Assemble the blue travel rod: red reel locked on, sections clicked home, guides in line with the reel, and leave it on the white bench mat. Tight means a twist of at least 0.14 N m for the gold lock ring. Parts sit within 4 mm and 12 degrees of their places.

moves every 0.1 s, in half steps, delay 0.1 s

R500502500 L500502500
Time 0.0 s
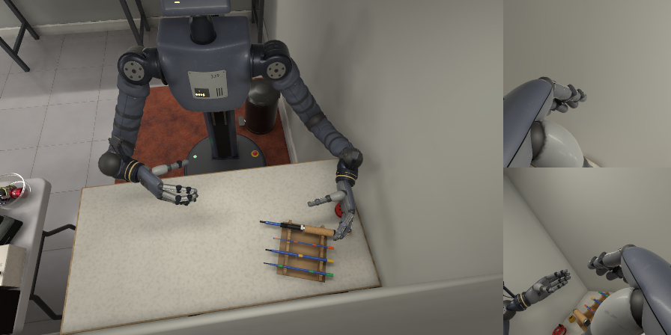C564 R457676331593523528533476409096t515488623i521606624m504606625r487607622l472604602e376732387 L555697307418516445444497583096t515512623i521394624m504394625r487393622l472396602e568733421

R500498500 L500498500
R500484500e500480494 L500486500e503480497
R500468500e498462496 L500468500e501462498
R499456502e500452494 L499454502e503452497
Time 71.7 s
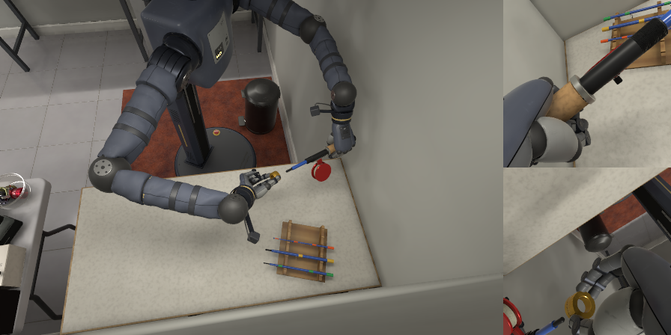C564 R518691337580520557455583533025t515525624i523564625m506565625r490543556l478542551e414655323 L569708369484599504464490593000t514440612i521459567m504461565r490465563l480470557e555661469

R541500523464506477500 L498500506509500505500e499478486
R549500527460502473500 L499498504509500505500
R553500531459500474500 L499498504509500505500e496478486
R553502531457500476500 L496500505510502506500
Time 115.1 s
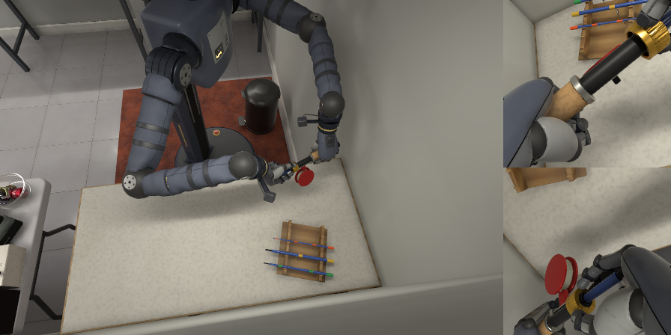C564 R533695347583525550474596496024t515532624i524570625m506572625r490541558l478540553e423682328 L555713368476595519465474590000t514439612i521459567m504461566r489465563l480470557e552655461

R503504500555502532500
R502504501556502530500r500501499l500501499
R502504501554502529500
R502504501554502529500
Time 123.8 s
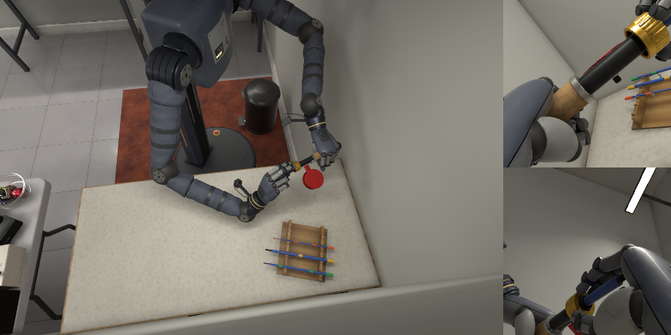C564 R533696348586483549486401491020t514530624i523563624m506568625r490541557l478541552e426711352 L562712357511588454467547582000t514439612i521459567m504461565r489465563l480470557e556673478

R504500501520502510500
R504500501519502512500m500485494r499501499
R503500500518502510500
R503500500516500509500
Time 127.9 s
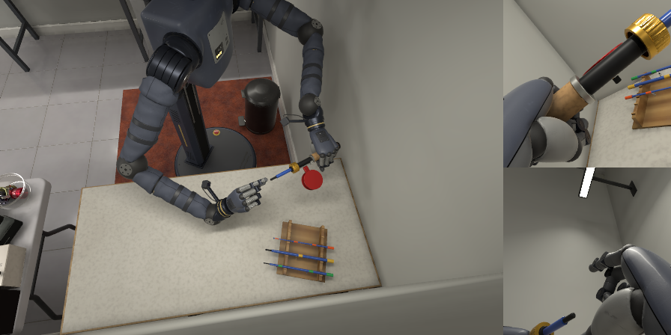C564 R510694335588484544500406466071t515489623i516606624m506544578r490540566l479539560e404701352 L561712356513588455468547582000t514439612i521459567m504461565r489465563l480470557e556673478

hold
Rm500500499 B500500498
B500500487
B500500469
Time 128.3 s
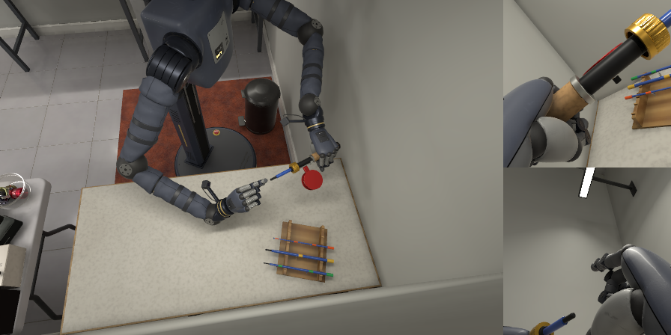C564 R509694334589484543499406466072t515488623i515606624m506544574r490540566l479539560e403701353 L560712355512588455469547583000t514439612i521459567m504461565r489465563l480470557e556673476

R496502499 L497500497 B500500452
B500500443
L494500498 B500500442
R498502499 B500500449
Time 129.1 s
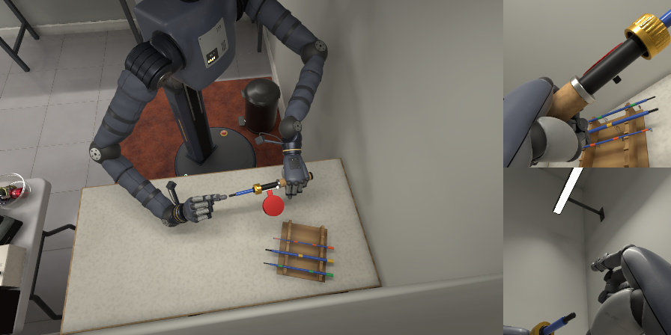C564 R477694323596484521491406467073t515488623i515606624m506544574r490540566l479539560e380701366 L532712331502588453489547588000t514439612i521459567m504461565r489465563l480470557e557673450

R506504500 B532499466
R504506493 L504506493 B545498451
B553497443
B556497441
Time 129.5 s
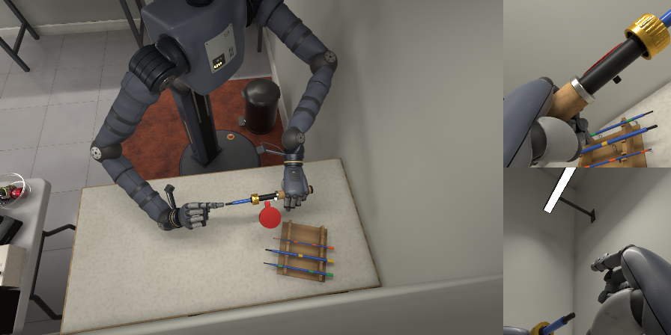C564 R474694311598484510488406469073t515488623i515606624m506544574r490540566l479539560e382701364 L529712313496588453499547588000t514439612i521459567m504461565r489465563l480470557e569673423

L497500500 B554497443
B547498450
B535499462
L499498504 B521499477
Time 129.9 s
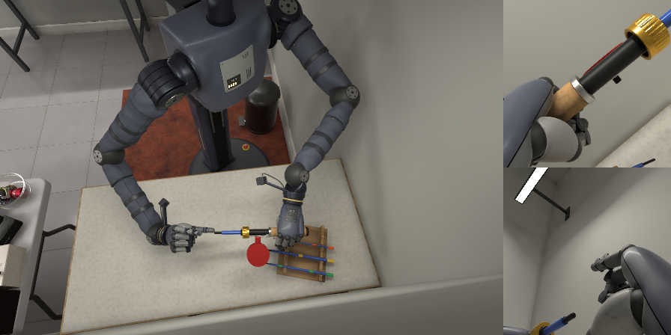C564 R466695292598484492483406471073t515488623i515606624m506544574r490540566l479539560e384701362 L521713284488588455514547587000t514439612i521459567m504461565r489465563l480470557e578673392

hold
R501498508 L501496508
hold
R502502501
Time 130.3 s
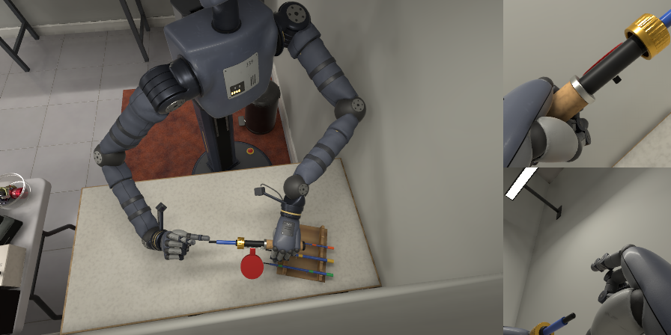C564 R465694292598484491482406471073t515488623i515606624m506544574r490540566l479539560e384701362 L520712283487588455516547587000t514439612i521459567m504461565r489465563l480470557e579673389

hold
hold
hold
L499498504
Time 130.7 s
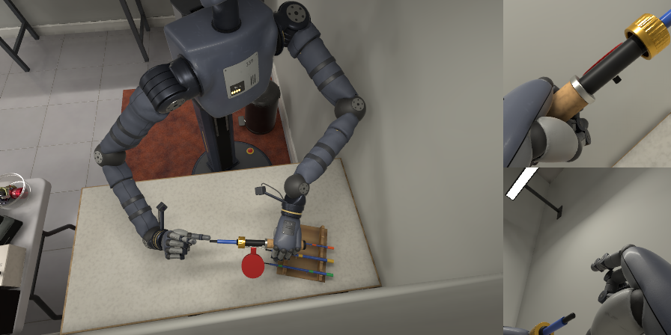C564 R465694291598484491482406471073t515488623i515606624m506544574r490540566l479539560e384701362 L520713283487588455516547587000t514439612i521459567m504461565r489465563l480470557e579673389

hold
hold
R521514489505502510500t500512502i500494502 L506494500501500498500
R540526479511506521500t500516501i500488502 L511484502503498497500
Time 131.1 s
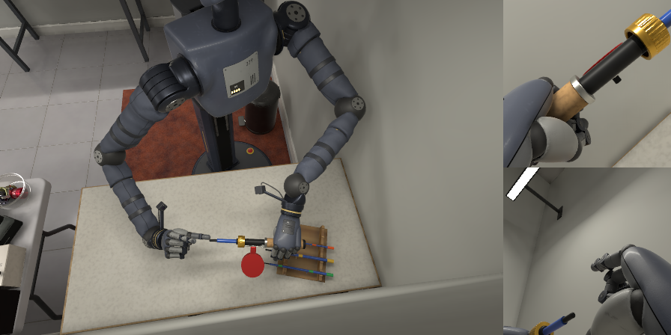C564 R466695291598485491483406471072t515488623i515606624m506544574r490540566l479539560e384701361 L520712283487588455516547587000t514439612i521459567m504461565r489465563l480470557e579672389

R552540468516508530500t500516497i500488501 L516470503504498493500
R560552462521510540500t500511491i500489496 L519458503505498491500
R570558463524512542500t501512484i500490490 L520448502508496488500
R582558468523514541500t501510486i501487483 L520444502510494485500
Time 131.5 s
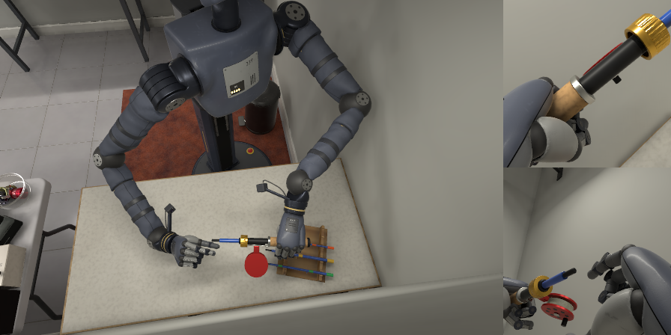C564 R478705283598511484504409459043t515509618i515588623m506544574r490540566l479539560e385700357 L524705283494590458517543589000t514439612i521459567m504461565r489465563l480470557e582663388

R596552475524514537500t501512491i501489486 L518438500510494482500e502418486
R608544483526512534500t501511497i501490493 L520434502512494481500e496414486
R615534487529510531500t501512499i501490498e553528467 L527428502515492476500e489408485
R618526489530510529500i502489500 L533426502518490473500e482408487
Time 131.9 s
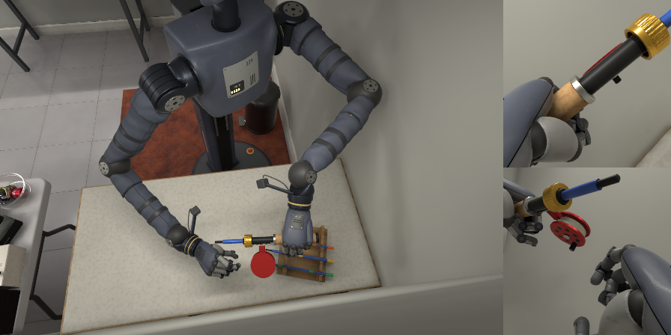C564 R502717278589542482523424439018t517525607i517571608m506544574r490540566l479539560e395704350 L530689284512594467518531593000t514439612i521459567m504461565r489465563l480470557e581645385

R622516495531510525500i501495500 L538426502518490473500e478418489
R623504502533508521500t500501500i500498500 L544426504517490472500e480424496
R624498508531506516500t499496499i500496498m500500499r500500499l500500499 L547436507515492473500e480432498
R624494513529506515500t500497500i500498500m500499500r500499500l500499500 L552444508515492476500e482446500
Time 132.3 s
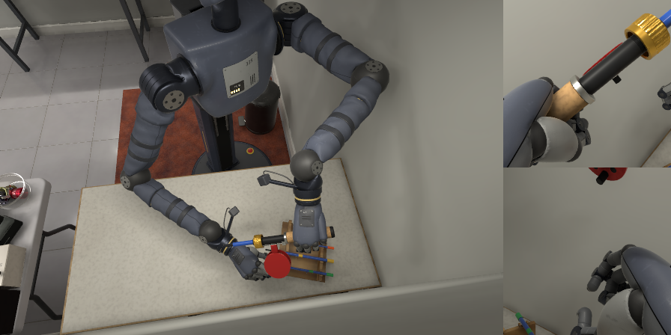C564 R529720277580559489529445422011t517529606i518565607m506544574r490540566l479539559e414712342 L540673285533592481516515598000t514439612i521459567m504461565r489465563l480470557e576630383

R624494516528504514500t500500499i500498499m500499500r500500499l500499500 L552450508515492476500e483456501
R623496520526504512500t501508498i501494498m500500498r500501498l500500498 L552454508514492478500e485460502
R621500523525504514500t500502500i500499500m500501500r500501500l500501500 L553458509513492479500
R621502526522506517500t501505499i501495499m500501499r500500499l500501499 L555462511512492481500
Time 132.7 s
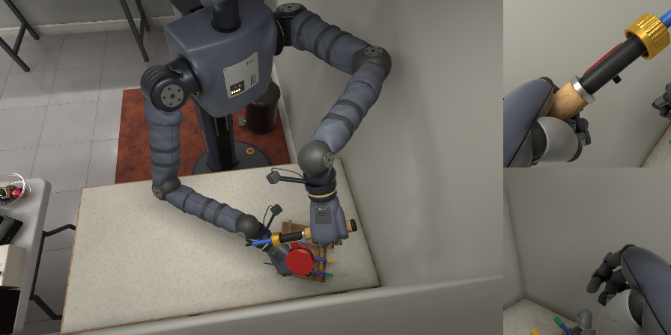C564 R552719281575566498531463412006t517531605i518561606m506543573r490541564l479539558e441715338 L551663287548588492512503599000t514439612i521459567m504461565r489465563l480470557e573622384

R621508526523508523500t500498502i499503502m500500502r500500502l500500501e634472484 L559462512512494481500
R615516527523512528500e624446465 L562462512510494482500
R587520516521518534500t500498501r500500501e614440473 L556468509509494484500
R559524506517524539500e607444493 L544472507506496487500
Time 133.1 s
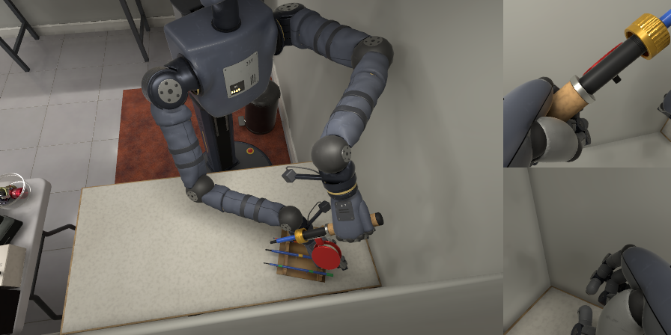C564 R577722287561579506529485406008t517531607i518563608m506543574r490541566l478539559e469706334 L565655290560580501507493600000t514439612i521459567m504461565r489465563l480470557e573617385

R528526498513526540500 L533478508505496491500
R502524494511526542500 L526480507502496494500
R481524491510526540500e552448487 L519484503501498496500
R467524489510526540500e537446476 L514488502503500497500
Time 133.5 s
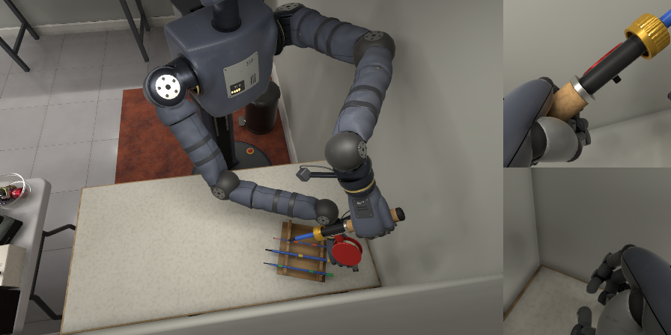C564 R581728286536593506512502401008t518531606i518563608m506543575r490540566l478539559e485695334 L572650291565576506504489599000t514439612i521459567m504461565r489465563l480470557e573615386

R452526485511528539500e528448474 L509492502501500498500
R447526488510528538500e524450479 L504494501
R450522493509522532500e517458483 L504496501500498500500
R460516497507516525500e512470489 L503498503
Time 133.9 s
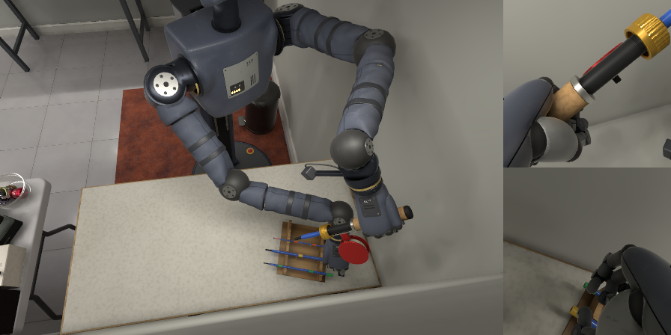C564 R569734283510599508490509401008t518531606i518563608m506543575r490540566l478539559e490686329 L574648291566575507503488599000t514439612i521459567m504461565r489465563l480470557e572614386

R477510499504508514500e507482492 L499500502500500500500
hold
R499502502
hold
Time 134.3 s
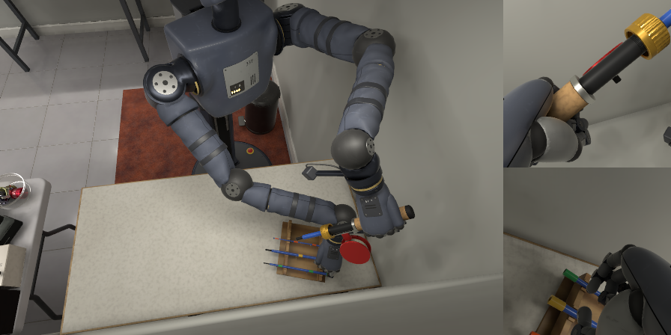C564 R565735283502599510484510402008t518531606i518563608m506543575r490540566l478539559e490684328 L574647291566575507503488599000t514439612i521459567m504461565r489465563l480470557e572614386

R500502500
R500506500
R500524503
R502544504e503498503
R502548504e506492500
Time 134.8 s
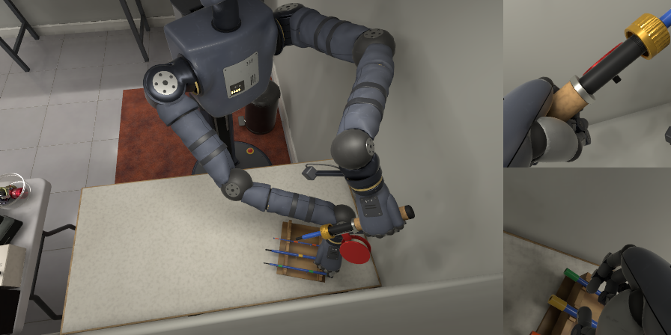C564 R565738284502599510484511402008t518531606i518563608m506543575r490540566l478539559e491684329 L574647291566575507503488599000t514439612i521459567m504461565r489465563l480470557e572614386

R502538504e504492498 L502500501
R499530504e504498498
R500524503e503498500
hold
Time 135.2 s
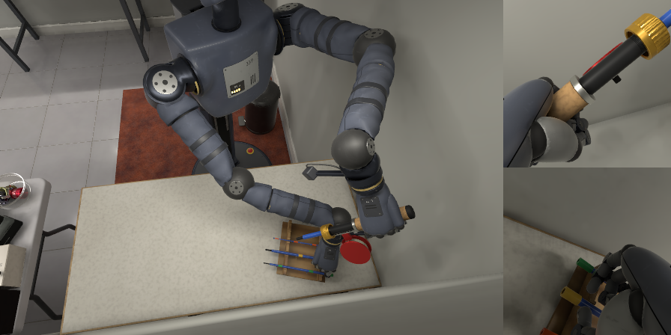C564 R565746284502599510484510402008t518531606i518563608m506543575r490540566l478539559e492683330 L575647291566575507503488599000t514439612i521459567m504461565r489465563l480470557e572614386

R500504500
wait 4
R498504499
hold
Ri500501500
hold
hold
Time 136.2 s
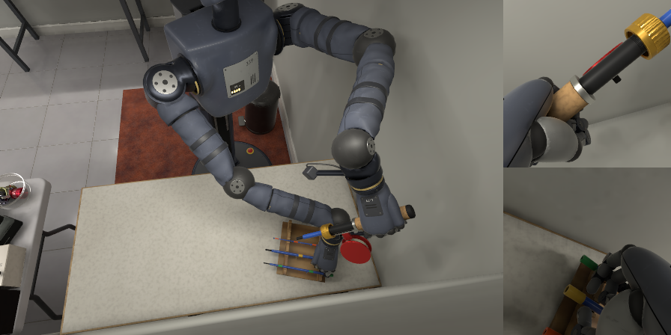C564 R565747284502599510484510402008t518531606i518563607m506543575r490540566l478539559e492683330 L575647292566575507503488599000t514439612i521459567m504461565r489465563l480470557e572614386

Rt500505500i500496500
hold
Ri500495500
Rt500502500i501495500
Ri501495500
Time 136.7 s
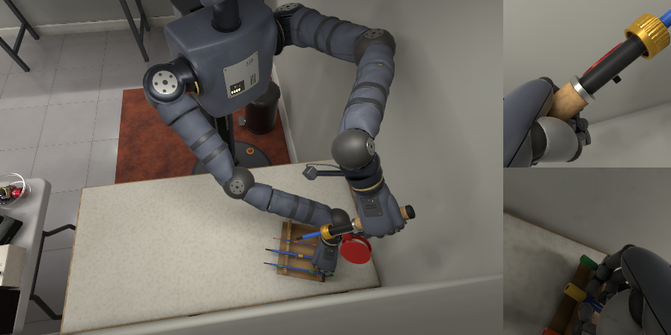C564 R565747284502599510484510402000t518535607i519557608m506543574r490540566l478539559e492684330 L575647291566575507503488599000t514439612i521459567m504461565r489465563l480470557e572614386

Rt500497500i500499500
Rt500501498i500498498m500500499r500500499
Rt501506496i501495496m500500497r500500497l501500498
Rt501505497
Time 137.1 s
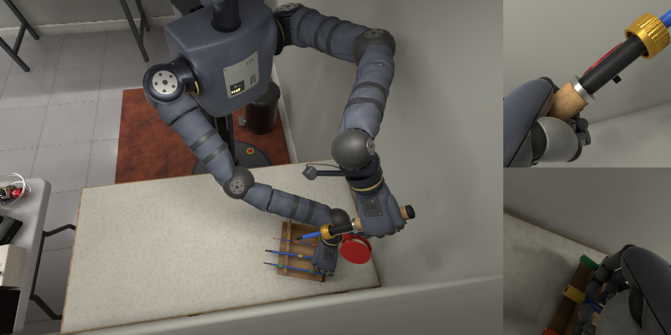C564 R565747284502599510484510402000t518535605i519556607m506543573r490540565l479539559e492684330 L575647291566575507503488599000t514439612i521459567m504461565r489465563l480470557e572614386

Rt500503499i500497499m500500497r500500497l501501497
Rm500500497r500500497
Rm500500497r500500497l500500498
Ri501496499m500500497r500500497l500500498
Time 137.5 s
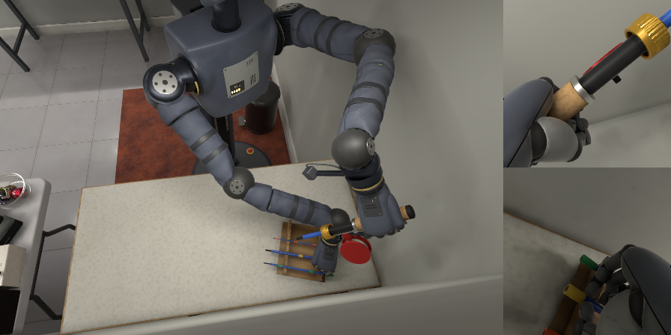C564 R565747284502599510484510402000t518535606i519555607m506543569r490540561l479540555e492684330 L575647291566575507503488599000t514439612i521459567m504461565r489465563l480470557e572614386

hold
Rt500504499m500500497r500501497l500501498
hold
hold
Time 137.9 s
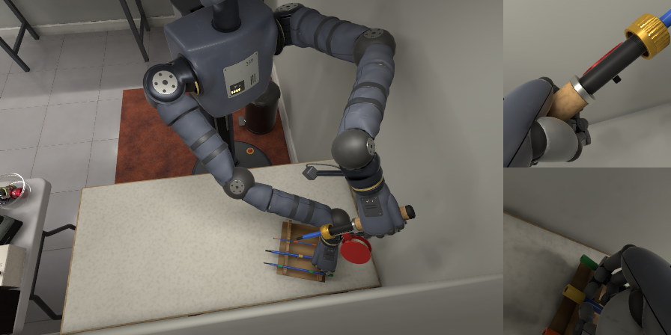C564 R565747284502599510484510402000t518535606i519555608m506543566r490541558l479541553e492684330 L575647291566575507503488599000t514439612i521459567m504461565r489465563l480470557e572614386

R502500501i500496498m500501498r499501499l500501499
hold
hold
hold
R500494500
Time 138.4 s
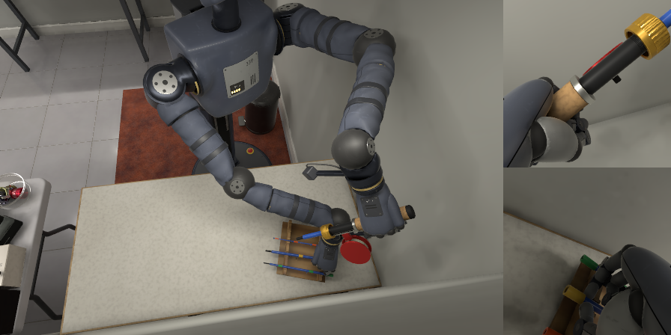C564 R565747284502599510484510402000t517535606i519555608m506544564r490542557l478541552e492683330 L575647291566575507503488599000t514439612i521459567m504461565r489465563l480470557e572614386

R499484502
R500470500
R500458500
R493438502495500496500
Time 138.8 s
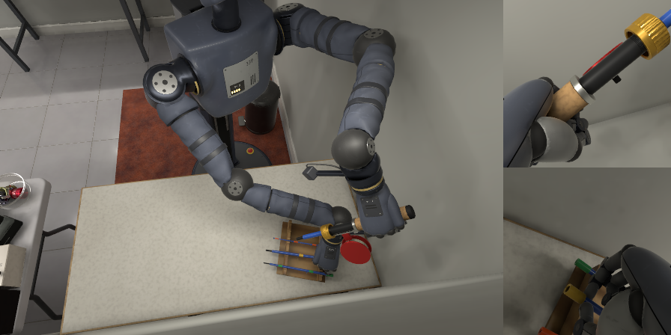C564 R565741284502599510484510402000t517535606i519555608m506544564r490542557l478541552e490682327 L575647291566575507503488599000t514439612i521459567m504461565r489465563l480470557e572614386

R485424505488500492500
R468428506479498484500i501495497r500501499
R451440510470498479500t501505498i501494497m500501499l500500499e409518455
R437446511466498475500t501506497i501493496
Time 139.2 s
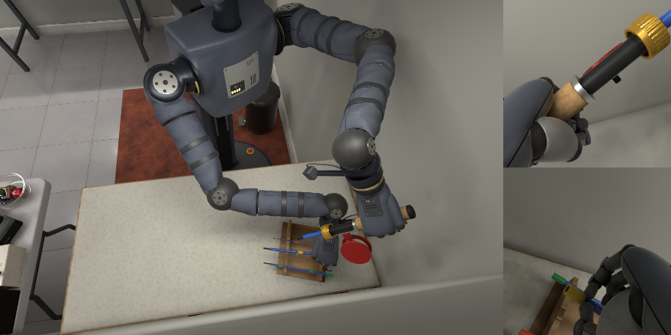C564 R557723285516598491485493401000t518535606i519555608m506545563r490543556l478542551e475685319 L575647291566575507503488599000t514439612i521459567m504461565r489465563l480470557e572614386

R426444512464498471500t501507497
R419440511464500468500t501508496i502492495
R417438510465502467500t501509496i502491495
R415434506465504467500e397496484
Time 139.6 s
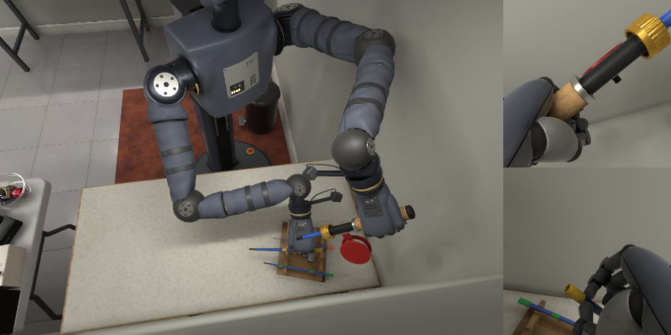C564 R543711286535588468481474405000t518536606i520555608m506545563r490543556l478541551e451689313 L575647291566575507503488599000t514439612i521459567m504461565r489465563l480470557e572614386

R412430503465506464500t501509496i501491494e401490488
R416424501466510463500e413488493
R422416498468512464500e428486498
R445422497472512468500e454486497
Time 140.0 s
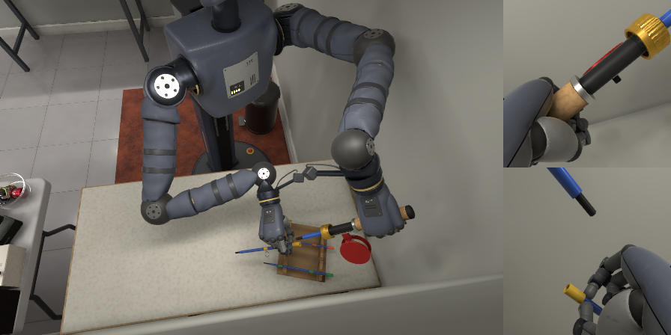C564 R525692286553565446466458416000t518536606i519555608m507545563r490543556l478541551e432686312 L574647291566575507503488599000t514439612i521459567m504461565r489465563l480470557e572614386

R473436498479512476500e487490497
R491458498486508485500
Rt501508497i502492495
R500500500t500505498i501494497
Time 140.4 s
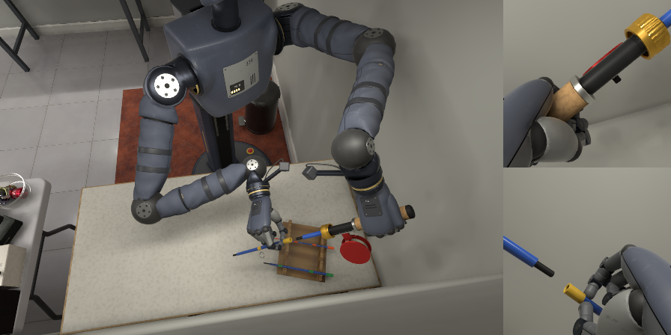C564 R522682285557552437456454423000t518536606i519555608m506545563r490543556l478541551e430685311 L575647291566575507503488599000t514439612i521459567m504461565r489465563l480470557e572614386

Rt500504499i500495497
R499502502498500499500i500495497
R502500501500500500500
R503496500503500503500
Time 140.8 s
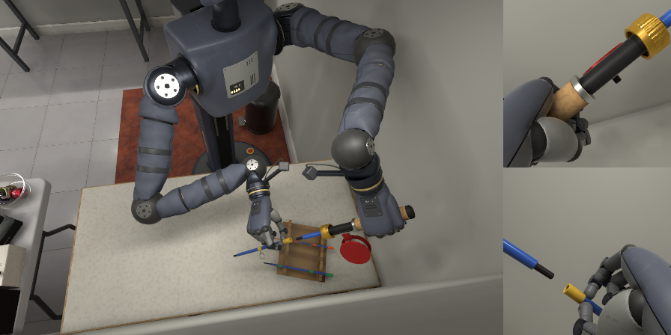C564 R522682285558552436456454423000t518535607i519555608m507545563r490543556l478541551e430685311 L574647291566575507503488599000t514439612i521459567m504461565r489465563l480470557e572614386

R506492500507500504500
R508488499512500505500
R510488501509500505500
R507492501
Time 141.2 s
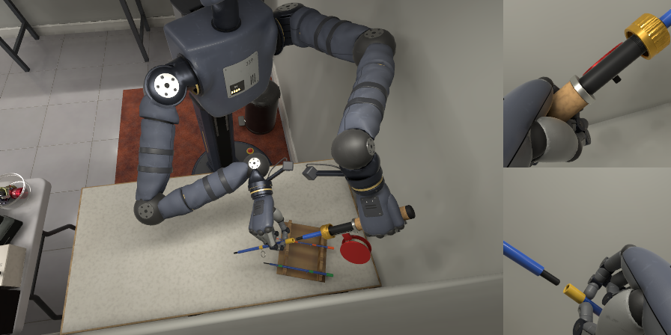C564 R523679285556557440458457420000t518535607i519555608m507545563r490543556l478541551e433684310 L575647291566575507503488599000t514439612i521459567m504461565r489465563l480470557e572614386

R504494501502500501500
R504494501
R507494501
R507494501
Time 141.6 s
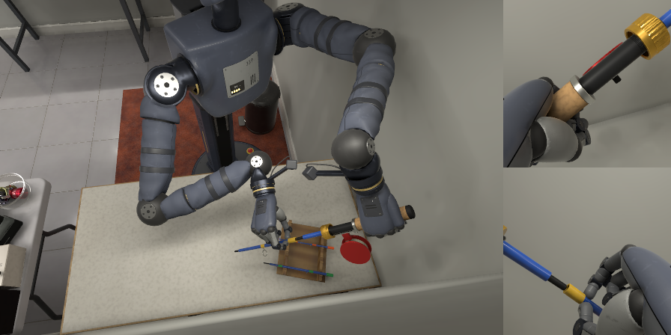C564 R525678285555558440458458420000t518535607i519555608m507545563r490543556l478541551e435684310 L574647291566575507503488599000t514439612i521459567m504461565r489465563l480470557e572614386

R507496501
R504498501
R502498501
hold
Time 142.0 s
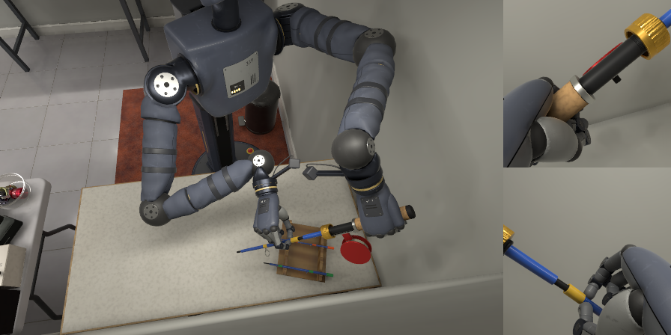C564 R526677285555558440458458420000t518535607i519555608m507545563r490543556l478541551e437684310 L575647291566575507503488599000t514439612i521459567m504461565r489465563l480470557e572614386

hold
R502502501500498500500
R506496500503494503500t501506497i502493496
R510490501503490505500t501507496i502493495
R510486501502492504500t501508496i502492495
